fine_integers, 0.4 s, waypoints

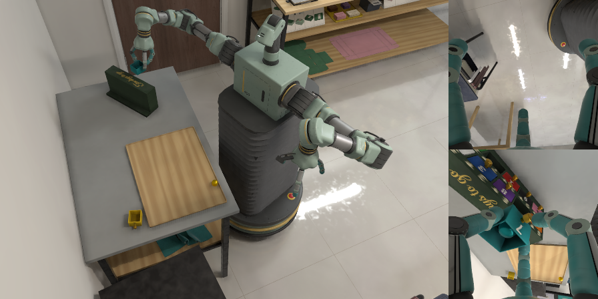R 312 -553 210, 22 2 -98, -51 85 -9, 45, tips 0 -37 147, 19 11 144, -27 17 147. L 300 426 310, 0 0 -100, 0 -100 0, 142, tips 0 82 147, 71 -41 147, -71 -41 147. Base. Camera 1040 835 1467, -42 -46 -79, -74 67 1
31196,-55262,20959,-7937,28135,-525,4469,0,-3735,14657,1871,1063,14402,-2711,1730,14662,29966,42645,30989,31395,-2,-13,14210,0,8198,14658,7109,-4105,14653,-7107,-4104,14654,0,0,0

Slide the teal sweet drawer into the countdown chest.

27563,-65464,16993,-9544,27584,-536,2952,0,-2953,14468,1809,1055,14335,-2071,775,14383,29974,42661,30962,31387,-5,-19,14210,0,8202,14656,7109,-4105,14652,-7109,-4104,14653,-10,12,-5
